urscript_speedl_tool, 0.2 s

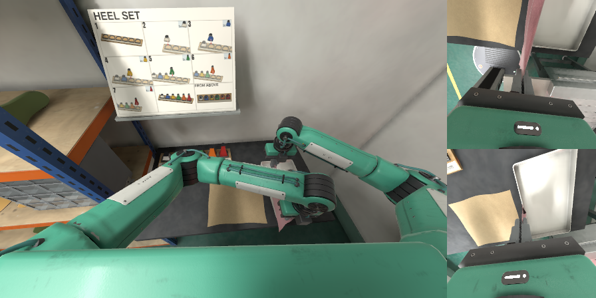R 223 554 378, 0 100 0, 100 0 2, 2. L 228 553 157, 0 100 1, 100 0 2, 2. Base. Camera 731, 0 76 65, 100 0 0

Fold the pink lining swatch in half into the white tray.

speedl(in_tool([0.000, 0.000, 0.000, 0.00, 0.00, 0.00]), a=5) # right
rq_move(255) # right
speedl(in_tool([0.000, 0.000, 0.000, 0.00, 0.00, 0.00]), a=5) # left
rq_move(245) # left
set_base([0.084, -0.135, -0.54])
